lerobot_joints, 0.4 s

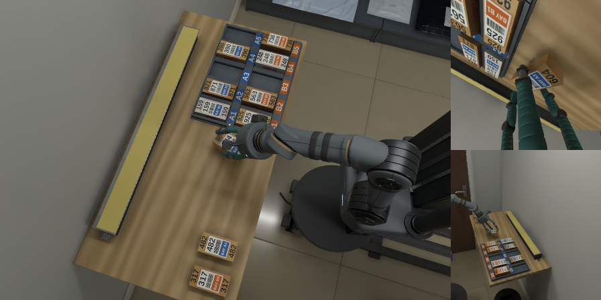R joints -63 80 6 113 -24 33 106, 548 -22 20, 49 -28 -83, -72 41 -56, 67. Torso joints 606. Camera 516 374 1028, 3 -34 -94, -99 -10 0
{"j1.pos": -63.4, "j2.pos": 79.8, "j3.pos": 5.8, "j4.pos": 113.1, "j5.pos": -24.1, "j6.pos": 32.9, "j7.pos": 106.3, "grip.pos": 53, "t1.pos": 606.2}

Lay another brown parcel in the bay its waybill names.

{"j1.pos": -46.6, "j2.pos": 81.1, "j3.pos": 7.1, "j4.pos": 107.6, "j5.pos": 2.0, "j6.pos": 37.3, "j7.pos": 61.6, "grip.pos": 51, "t1.pos": 606.2}
